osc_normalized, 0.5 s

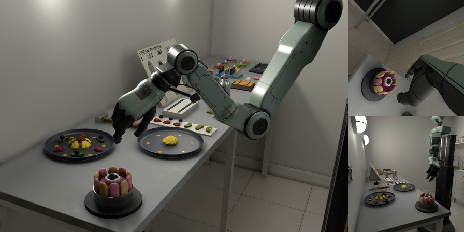R 516 451 212, 40 -14 -91, 37 93 2, 34, tips 19 20 149, 20 93 150, 8 53 90, -13 49 80. Base. Camera 35 1364 672, 33 -87 -36, -93 -37 3

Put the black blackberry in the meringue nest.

done
